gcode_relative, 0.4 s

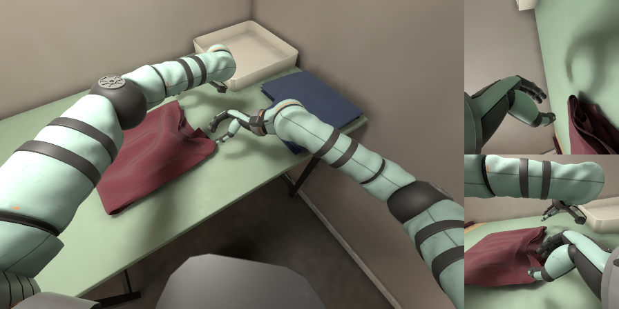R 485 119 76, -41 72 -56, 86 50 0, 32, tips 13 17 104, 18 61 106, 4 61 105. L 656 299 77, -42 70 -58, -82 -56 -8, 31, tips 13 -18 104, 17 -61 105, 3 -62 105. Base. Camera 182 13 477, 52 11 -85, 15 -99 -3

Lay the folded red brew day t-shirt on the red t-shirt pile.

T1 G91 G1 X9.6 Y-9.7 Z17.1 A-8.3 B-5.0 C0.4 S32.0
T2 G91 G1 X9.0 Y-8.4 Z17.0 A-6.5 B-4.7 C-0.4 S31.0
